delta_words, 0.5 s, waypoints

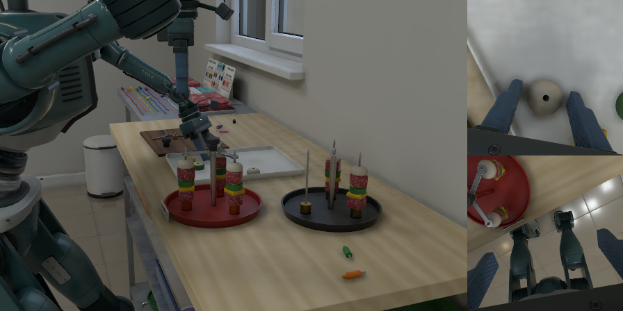R -98 166 1013, 0 100 0, 7 0 -100, 110. L -74 480 1551, 43 88 -18, -38 0 -93, 50. Base. Camera 499, 0 30 95, 100 0 0

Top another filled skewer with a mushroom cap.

R right 0 L up 4 close 17 B500500500
